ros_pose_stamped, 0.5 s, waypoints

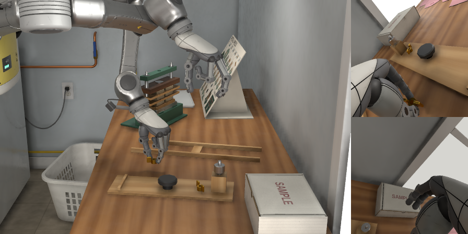R 703 -298 301, 0 0 -100, 86 -51 0, 66, tips 12 10 134, 26 92 136, 7 92 135, -11 44 71. L 565 -114 40, 0 0 -100, -81 58 0, 4, tips 16 -36 134, 17 -67 135, 7 -47 73, -11 -44 65. Base. Camera 605 -1577 639, 2 95 -31, 100 -2 0
right_pose: {position: {x: 0.7030, y: -0.2984, z: 0.3009}, orientation: {x: -0.868, y: -0.496, z: 0.000, w: 0.000}}
right_gripper: {position: 0.0661}
right_thumb: {thumb_x: 0.0119, thumb_y: 0.0097, thumb_z: 0.1340}
right_index: {index_x: 0.0256, index_y: 0.0918, index_z: 0.1357}
right_middle: {middle_x: 0.0069, middle_y: 0.0922, middle_z: 0.1351}
right_ring: {ring_x: -0.0108, ring_y: 0.0436, ring_z: 0.0714}
left_pose: {position: {x: 0.5649, y: -0.1138, z: 0.0400}, orientation: {x: 0.458, y: -0.889, z: 0.000, w: 0.000}}
left_gripper: {position: 0.0042}
left_thumb: {thumb_x: 0.0162, thumb_y: -0.0364, thumb_z: 0.1341}
left_index: {index_x: 0.0166, index_y: -0.0666, index_z: 0.1351}
left_middle: {middle_x: 0.0070, middle_y: -0.0471, middle_z: 0.0730}
left_ring: {ring_x: -0.0108, ring_y: -0.0438, ring_z: 0.0648}
base: {forward: 0.0000, left: 0.0000, turn_left: 0.000}

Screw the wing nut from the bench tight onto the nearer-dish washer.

right_pose: {position: {x: 0.7030, y: -0.2973, z: 0.3012}, orientation: {x: -0.868, y: -0.496, z: 0.000, w: 0.000}}
right_thumb: {thumb_x: 0.0118, thumb_y: 0.0100, thumb_z: 0.1339}
right_middle: {middle_x: 0.0069, middle_y: 0.0923, middle_z: 0.1351}
right_ring: {ring_x: -0.0108, ring_y: 0.0439, ring_z: 0.0710}
left_pose: {position: {x: 0.5841, y: -0.0012, z: 0.0992}, orientation: {x: 0.549, y: -0.836, z: 0.001, w: 0.000}}
left_gripper: {position: 0.0000}
left_thumb: {thumb_x: 0.0162, thumb_y: -0.0454, thumb_z: 0.1313}
left_index: {index_x: 0.0177, index_y: -0.0581, index_z: 0.1329}
left_middle: {middle_x: 0.0071, middle_y: -0.0483, middle_z: 0.0692}
left_ring: {ring_x: -0.0109, ring_y: -0.0459, ring_z: 0.0608}
